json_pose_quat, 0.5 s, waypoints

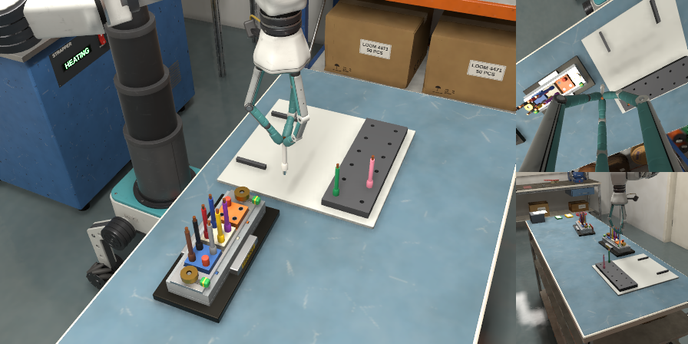R 542 -276 165, 1 0 -100, 84 54 0, 2, tips 0 -7 199, 7 4 199, -6 4 200. Base. Camera 868 -935 754, -37 64 -67, 89 46 -5
{"arm": {"position": [0.542, -0.276, 0.165], "rotation": [0.002, 0.481, 0.877, 0.002], "gripper": 0.002, "thumb": [0.000, -0.007, 0.199], "index": [0.007, 0.004, 0.199], "middle": [-0.006, 0.004, 0.200]}, "base": [0.000, 0.000, 0.000]}

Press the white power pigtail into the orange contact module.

{"arm": {"position": [0.479, -0.390, 0.165], "rotation": [0.003, 0.487, 0.873, -0.001], "gripper": 0.000, "thumb": [0.000, -0.005, 0.199], "index": [0.004, 0.003, 0.198], "middle": [-0.002, 0.002, 0.198]}}
